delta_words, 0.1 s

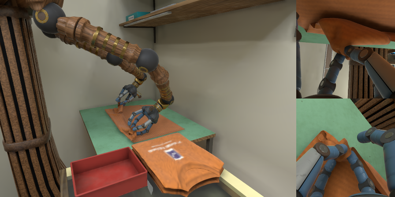R -99 492 1053, -76 53 -36, -45 -3 89, 2, tips 0 -8 178, 45 0 179, 0 14 180, -45 0 179. L -243 459 1492, -65 69 -31, 75 55 -35, 0, tips 0 8 181, 124 0 174, 1 -11 183, -115 0 177. Base. Camera 1377, -1 28 96, 100 3 0

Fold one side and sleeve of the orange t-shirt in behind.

R right 2 down 3 away 2 tipaway 0 close 2t500505496i500500500m500492496r500500500 L right 7 down 8 away 4 tipaway 0 open 1t500480488i505500496m499531480r500500500 B500500500
